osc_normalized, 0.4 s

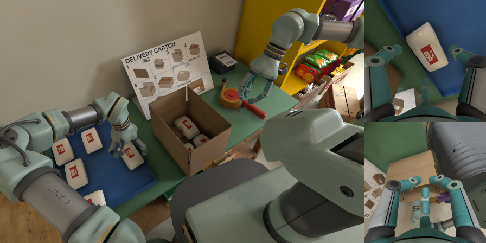R 390 -222 258, -9 42 -91, -82 49 30, 20, tips 0 -18 146, 16 9 147, -15 9 147. L 481 210 67, -1 1 -100, -23 97 1, 104, tips 0 60 147, 52 -30 147, -52 -30 147. Base. Camera 24 168 733, 58 -23 -78, -39 -92 -2

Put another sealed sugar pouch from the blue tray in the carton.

[0.000, 0.000, 0.000, 0.000, 0.000, 0.000, 0.73, 0.000, 0.000, 0.000, 0.000, 0.000, 0.000, 0.000, 0.000, 0.000, -0.009, 0.068, -0.111, 0.000, 0.000, 0.000, -0.49, 0.000, 0.000, 0.000, 0.000, 0.000, 0.000, 0.000, 0.000, 0.000, 0.000, 0.000, 0.000]
